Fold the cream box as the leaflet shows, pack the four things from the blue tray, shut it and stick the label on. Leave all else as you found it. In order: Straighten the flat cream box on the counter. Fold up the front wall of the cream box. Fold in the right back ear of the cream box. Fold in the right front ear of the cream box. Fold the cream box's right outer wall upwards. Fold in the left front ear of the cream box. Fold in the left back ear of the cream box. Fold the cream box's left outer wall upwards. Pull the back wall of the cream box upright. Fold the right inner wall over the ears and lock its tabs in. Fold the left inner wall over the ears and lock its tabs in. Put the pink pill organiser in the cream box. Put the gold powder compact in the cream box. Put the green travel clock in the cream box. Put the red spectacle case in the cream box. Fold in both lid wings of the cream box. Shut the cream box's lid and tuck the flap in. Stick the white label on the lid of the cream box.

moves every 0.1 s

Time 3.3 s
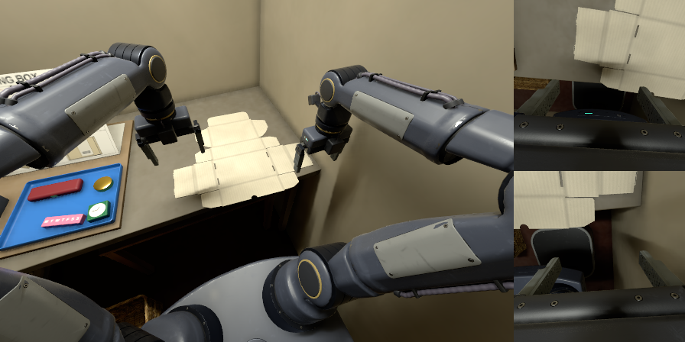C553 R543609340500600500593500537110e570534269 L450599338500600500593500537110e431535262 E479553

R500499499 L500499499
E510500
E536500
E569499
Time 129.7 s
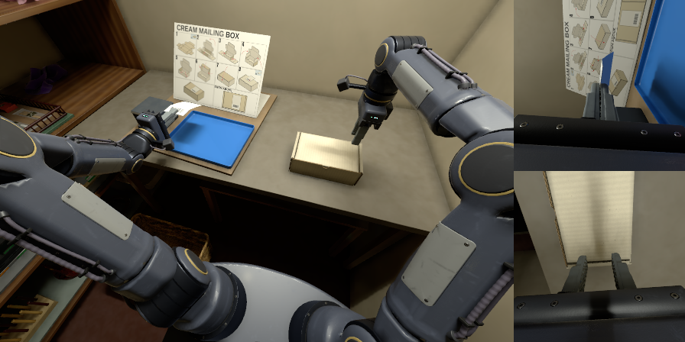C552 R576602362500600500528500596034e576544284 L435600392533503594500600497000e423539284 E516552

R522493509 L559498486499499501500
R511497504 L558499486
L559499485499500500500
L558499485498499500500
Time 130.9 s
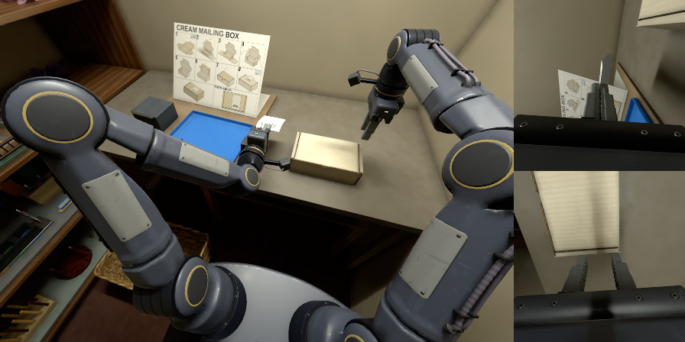C552 R582601365500600500528500596034e577547286 L512600372530510595498600491000e438542306 E516552

L556501477e544513536
L555502476499500500500e549513529
L556501476499500500500e554514523
L555501477499499500500e555514516
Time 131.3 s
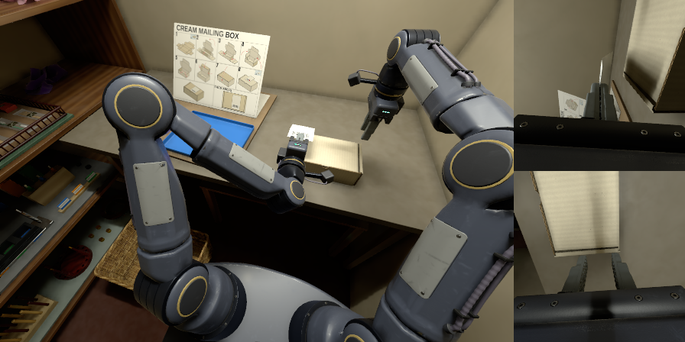C552 R582601365500600500528500596034e577547286 L536602362529512595497599489000e459547319 E516552

L557501476498499500500e557516510
L557501475e556516504
L543501481499500500500e542512499
R499499499 L520500490e520506499
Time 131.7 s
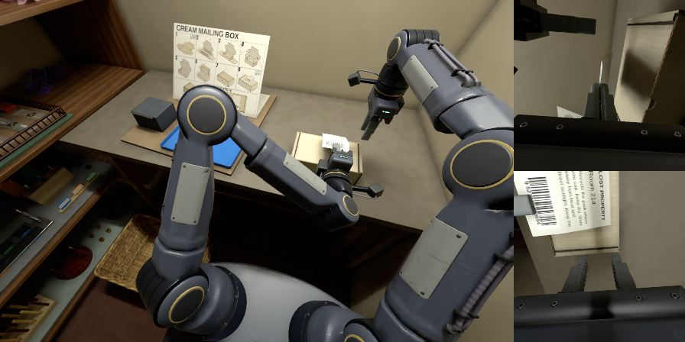C552 R582601365500600500528500596034e576547286 L559603353527514595496599486000e481553321 E516552

L502499498
hold
hold
L499499500
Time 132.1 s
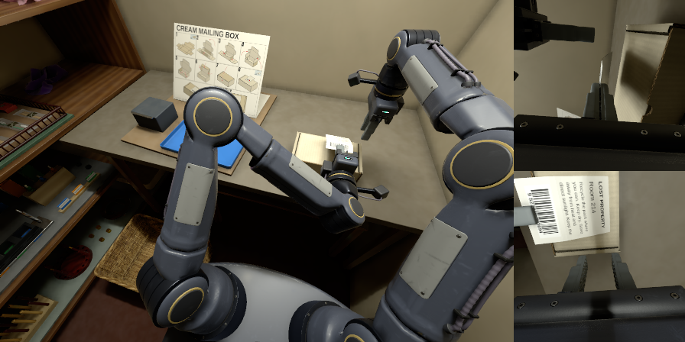C552 R582601365500600500528500596034e576547286 L560603352527514595496599486000e482554321 E516552

hold
L497499500
hold
hold
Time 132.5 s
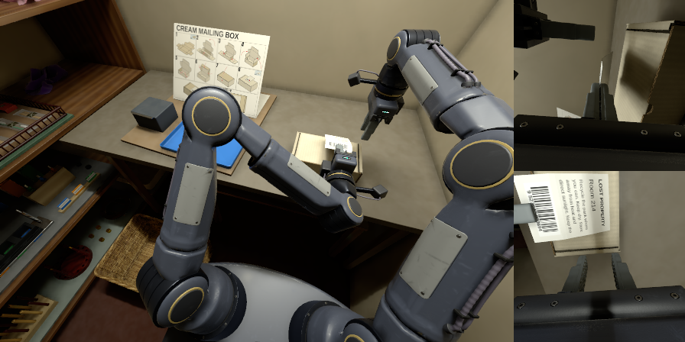C552 R582601365500600500528500596034e576547286 L560603352527514595496599486000e482554321 E516552

hold
L500510502
L501520503
L501521502498500501500
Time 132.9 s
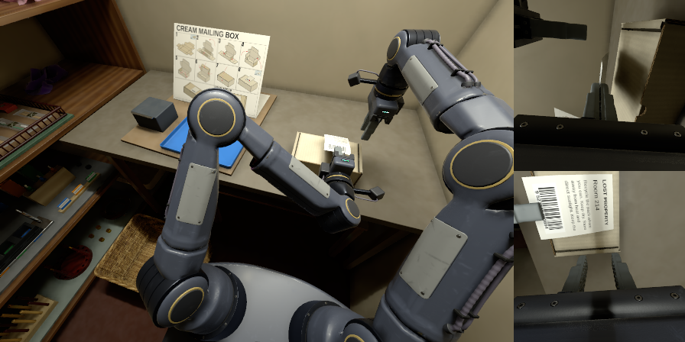C552 R582601365500600500528500596034e576547286 L560607353527514595496599486000e484556323 E516552

R496501500 L501516500495500502500
R480509502 L499512498491500503500
R463518504 L498510496489500503500e491502505
R459522504 L498508497488500503500
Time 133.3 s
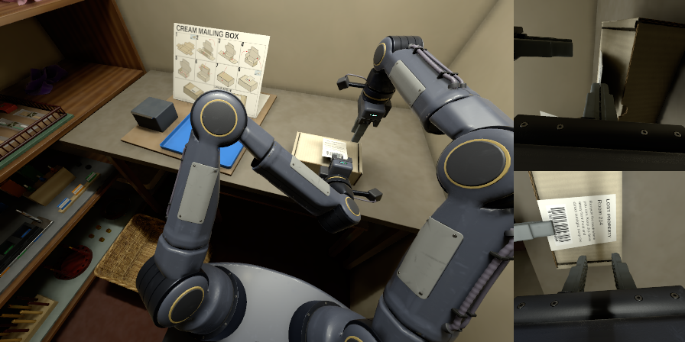C552 R574605366500600500528500596034e574546287 L560613353527526593493596475000e483557324 E516552

R467524504 L499507497489500504500
R481523502 L499503497493500502500
R492523500
R499519499
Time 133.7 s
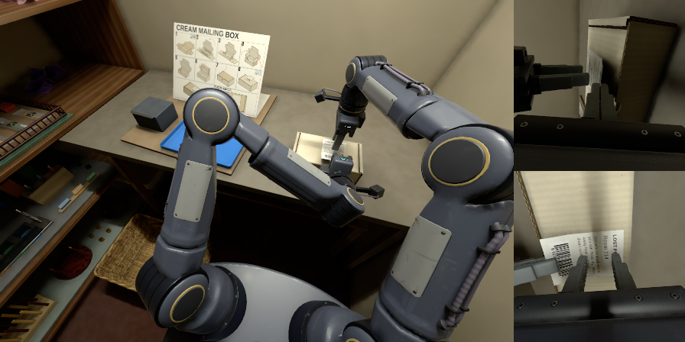C552 R564615367500600500528500596034e571547289 L560615352526537589490593464000e481556325 E516552

R500515499
R500507499
hold
hold
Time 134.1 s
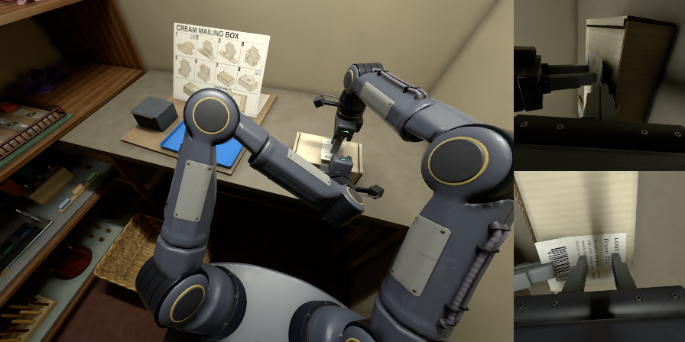C552 R565618367500600500528500596034e571548290 L560616352526538589489592463000e481557325 E516552

L500496499501500500510
L500497499501500500508
hold
hold
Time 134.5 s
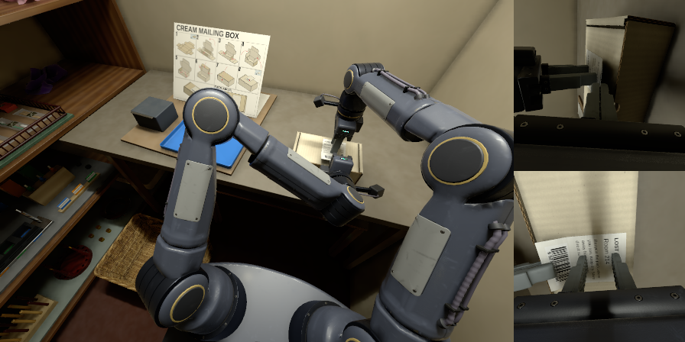C552 R565618367500600500528500596034e571548290 L560616352525539589489592463000e481557325 E516552

hold
hold
L498500493
L494499485
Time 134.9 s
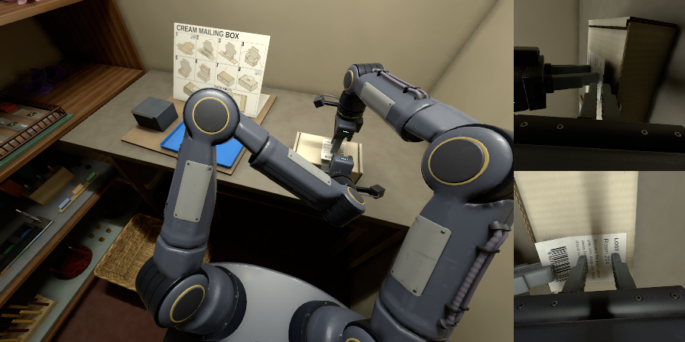C552 R565618367500600500528500596033e572548290 L560615352526538589489593464006e481556325 E516552

L490497480
L486494481
R500502499 L479490488e483490496
R500497499 L470484499e468486495
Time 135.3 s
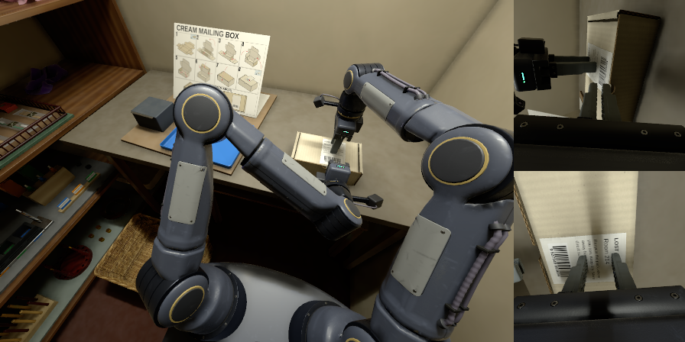C552 R565618367500600500528500596034e571548290 L554612344526538589489593464006e477552322 E516552

R498493495 L463479507e455482491
R496491487 L459475509e447480484
R494494481 L456474509e443480476
R494500481 L457475509e443481467
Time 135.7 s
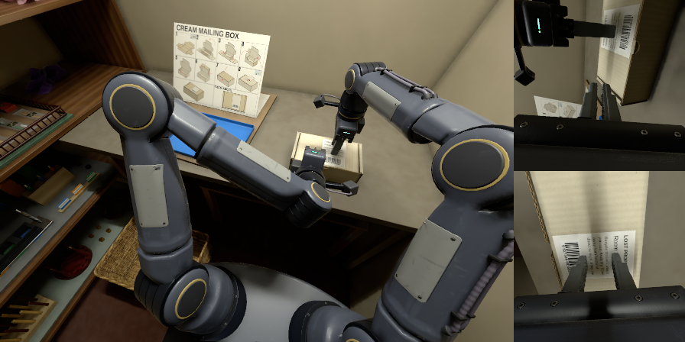C552 R563616362500600500528500596034e572545285 L537602348526537589489593464006e455544314 E516552

R496504485 L467481507e457486469
R498507493 L485491503
R500507498
R500506499
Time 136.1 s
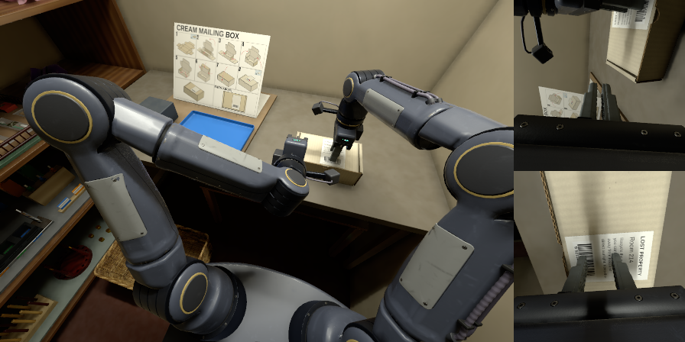C552 R562618359500600500528500596033e572543283 L528597350526538589489593464006e444540306 E516552

R500503499
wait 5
L500500499
hold
hold
hold
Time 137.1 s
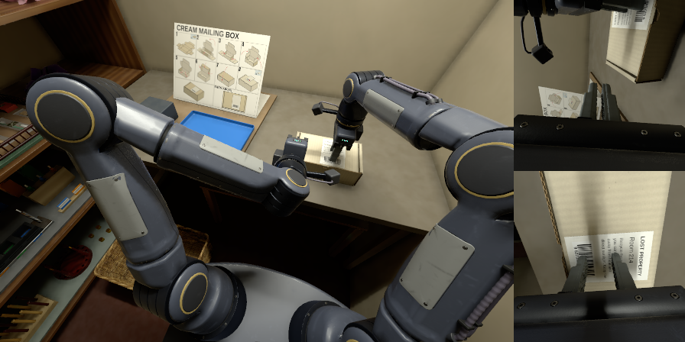C552 R562618359500600501528499596033e573543283 L528598350526538589489593464006e444540306 E516552

R502486497 L490495499500500500534
R506469495 L480491500
R513462489 L476489499
R522465483 L476490500
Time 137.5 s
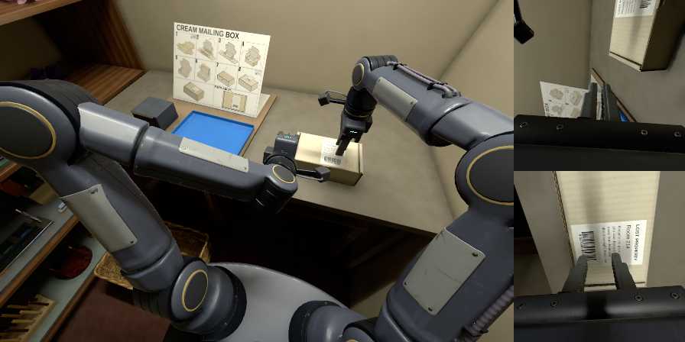C552 R565608357500600500528500596034e574541279 L522595350526538589490593464011e437537296 E516552

R528468480 L476490500
R529470479 L478490500
R529470479 L487494499
R527472481 L495498499
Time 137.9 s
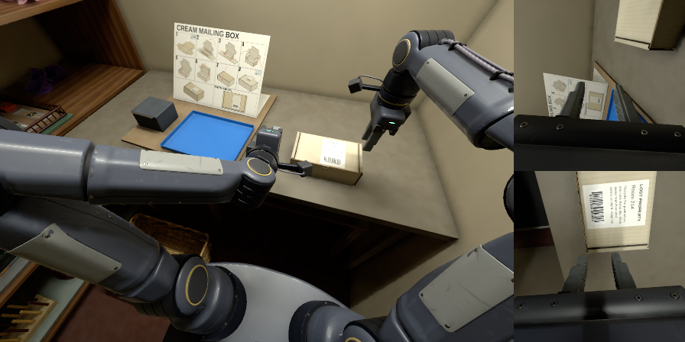C552 R578594348500600500528500596034e578538270 L513591351526537589490593464040e431534278 E516552

R516484488
hold
hold
hold
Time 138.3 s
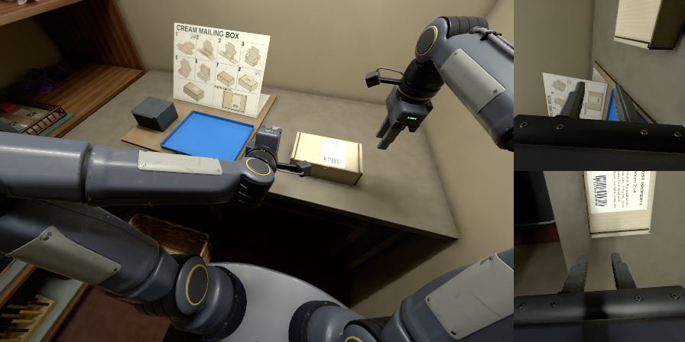C552 R582590345500600500528500596034e579537267 L513591350526538589489593464040e431534277 E516552

L500499499
hold
hold
hold
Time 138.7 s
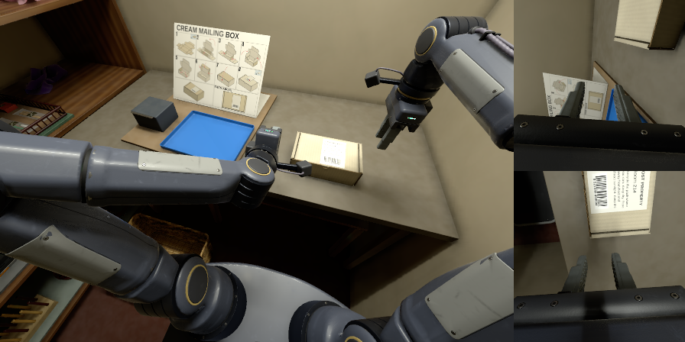C552 R582591345500600500528500596034e579537267 L513591350526538589489593464040e431534277 E516552

R500499499
hold
hold
hold
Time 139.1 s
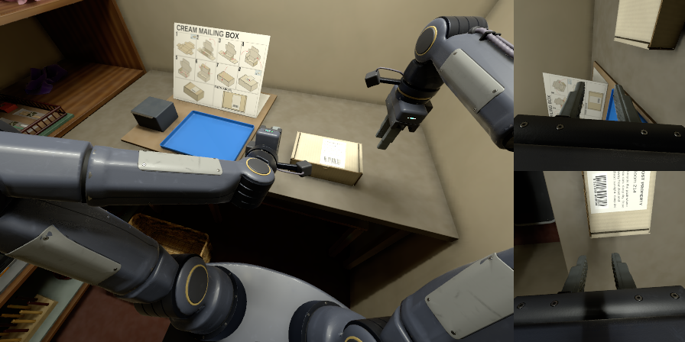C552 R582590345500600500528500596034e579537267 L513591350526538589490593464040e431534277 E516552

done
